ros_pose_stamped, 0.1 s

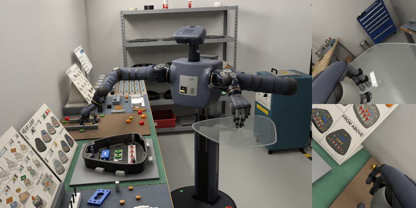R 524 -455 81, 0 0 -100, 81 -59 0, 27, tips 16 18 107, 16 76 107, 6 43 74, -10 40 66, -21 39 59. L 429 446 234, 13 14 -98, -68 -71 -19, 7, tips 16 -35 124, 25 -58 125, 7 -57 125, -10 -43 56, -22 -42 51. Base. Camera 1667 956 734, -76 -59 -29, -60 80 -4
right_pose: {position: {x: 0.5240, y: -0.4550, z: 0.0811}, orientation: {x: -0.890, y: -0.455, z: -0.002, w: 0.001}}
right_gripper: {position: 0.0267}
right_thumb: {thumb_x: 0.0159, thumb_y: 0.0179, thumb_z: 0.1069}
right_index: {index_x: 0.0162, index_y: 0.0760, index_z: 0.1073}
right_middle: {middle_x: 0.0061, middle_y: 0.0431, middle_z: 0.0741}
right_ring: {ring_x: -0.0101, ring_y: 0.0404, ring_z: 0.0657}
right_little: {little_x: -0.0210, little_y: 0.0393, little_z: 0.0591}
left_pose: {position: {x: 0.4293, y: 0.4462, z: 0.2335}, orientation: {x: -0.923, y: 0.373, z: -0.034, w: 0.087}}
left_gripper: {position: 0.0070}
left_thumb: {thumb_x: 0.0159, thumb_y: -0.0354, thumb_z: 0.1238}
left_index: {index_x: 0.0246, index_y: -0.0575, index_z: 0.1252}
left_middle: {middle_x: 0.0066, middle_y: -0.0572, middle_z: 0.1253}
left_ring: {ring_x: -0.0099, ring_y: -0.0432, ring_z: 0.0556}
left_little: {little_x: -0.0217, little_y: -0.0416, little_z: 0.0512}
base: {forward: 0.0000, left: 0.0000, turn_left: 0.000}

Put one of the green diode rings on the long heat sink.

right_pose: {position: {x: 0.5094, y: -0.5071, z: 0.0760}, orientation: {x: -0.898, y: -0.439, z: -0.002, w: 0.001}}
right_gripper: {position: 0.0272}
right_thumb: {thumb_x: 0.0152, thumb_y: 0.0183, thumb_z: 0.1070}
right_index: {index_x: 0.0161, index_y: 0.0765, index_z: 0.1078}
right_middle: {middle_x: 0.0061, middle_y: 0.0431, middle_z: 0.0742}
right_ring: {ring_x: -0.0101, ring_y: 0.0402, ring_z: 0.0657}
right_little: {little_x: -0.0213, little_y: 0.0393, little_z: 0.0586}
left_pose: {position: {x: 0.4289, y: 0.4459, z: 0.2352}, orientation: {x: -0.923, y: 0.373, z: -0.035, w: 0.088}}
left_gripper: {position: 0.0000}
left_thumb: {thumb_x: 0.0187, thumb_y: -0.0544, thumb_z: 0.1168}
left_index: {index_x: 0.0219, index_y: -0.0486, index_z: 0.1214}
left_middle: {middle_x: 0.0056, middle_y: -0.0464, middle_z: 0.1196}
left_ring: {ring_x: -0.0100, ring_y: -0.0435, ring_z: 0.0554}
left_little: {little_x: -0.0210, little_y: -0.0408, little_z: 0.0519}
